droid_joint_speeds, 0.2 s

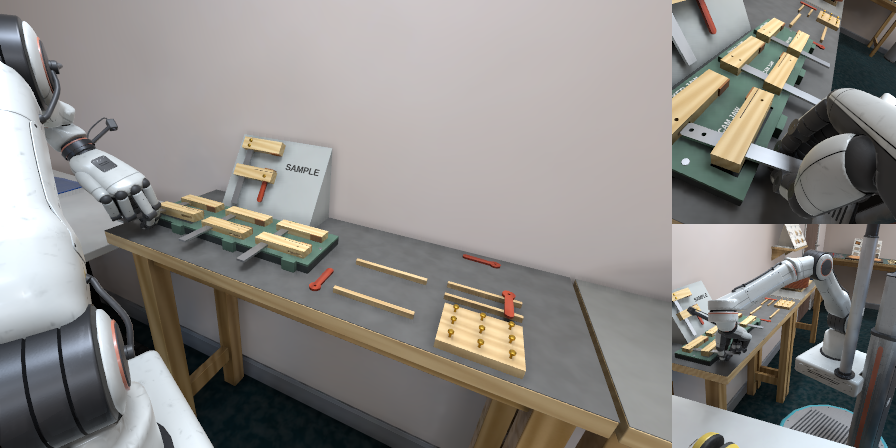R joints -81 36 75 -69 121 118, 284 531 25, 22 8 -97, 34 -94 0, 0, tips 23 65 172, 33 78 176, 9 75 174, -14 58 82, -31 59 75. Torso joints 388. Base. Camera 95 -330 392, 65 63 -42, 72 -69 6

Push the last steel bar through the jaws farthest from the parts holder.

[0.01, -0.03, 0.05, 0.02, -0.03, 0.02, 1.00, -0.002, -0.033, 0.007, 0.003, 0.024, 0.004, 0.000, 0.013, 0.001, 0.002, -0.002, 0.010, -0.001, -0.001, 0.005, 0.000, 0.000, 0.000, 0.00]
